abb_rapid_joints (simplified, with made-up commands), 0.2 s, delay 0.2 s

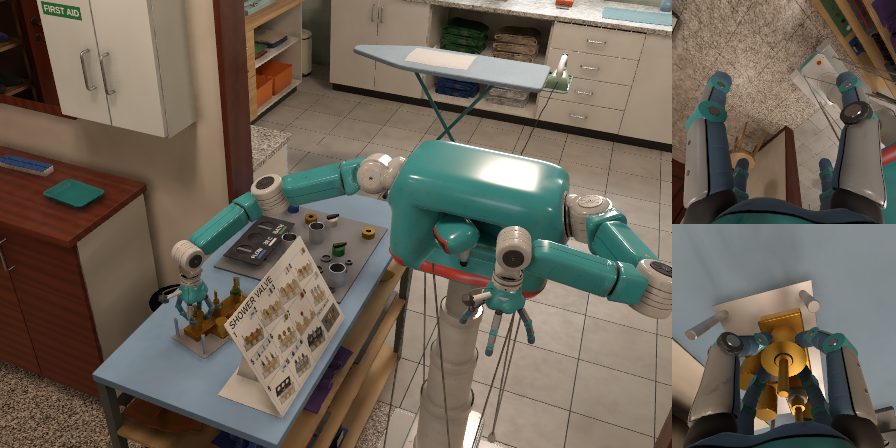R joints 14 70 -23 57 80 -72 141, 347 -693 74, 0 1 -100, -95 -31 -1, 38, tips 0 -25 123, 25 0 123, 0 26 123, -27 0 122. L joints 87 49 -59 110 -79 102 -10, 397 140 391, 0 0 -100, 0 -100 0, 126, tips 0 73 123, 73 0 123, 0 -73 123, -73 0 123. Torso joints 565. Base. Camera 1503 224 1348, -77 -32 -55, -40 92 2
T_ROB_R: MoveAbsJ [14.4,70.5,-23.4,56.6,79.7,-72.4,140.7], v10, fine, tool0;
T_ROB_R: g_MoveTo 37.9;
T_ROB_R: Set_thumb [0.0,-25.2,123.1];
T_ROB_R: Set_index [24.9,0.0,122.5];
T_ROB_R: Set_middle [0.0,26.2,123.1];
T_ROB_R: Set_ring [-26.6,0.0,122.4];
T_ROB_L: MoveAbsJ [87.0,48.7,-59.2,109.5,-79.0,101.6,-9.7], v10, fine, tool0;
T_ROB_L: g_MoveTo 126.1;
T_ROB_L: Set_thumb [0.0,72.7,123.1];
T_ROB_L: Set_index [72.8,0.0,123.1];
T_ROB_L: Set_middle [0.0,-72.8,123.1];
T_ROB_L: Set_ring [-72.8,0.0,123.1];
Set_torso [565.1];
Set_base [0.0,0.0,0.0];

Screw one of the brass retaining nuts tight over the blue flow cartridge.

T_ROB_R: MoveAbsJ [14.7,71.0,-25.3,56.5,81.0,-71.5,136.7], v40, fine, tool0;
T_ROB_R: g_MoveTo 42.1;
T_ROB_R: Set_thumb [0.0,-28.0,123.2];
T_ROB_R: Set_index [27.7,0.0,122.7];
T_ROB_R: Set_middle [0.0,28.6,123.2];
T_ROB_R: Set_ring [-29.0,0.0,122.6];
T_ROB_L: MoveAbsJ [86.9,48.6,-59.2,109.6,-79.1,101.5,-9.6], v10, fine, tool0;
Set_torso [566.2];
Set_base [0.1,0.0,0.0];
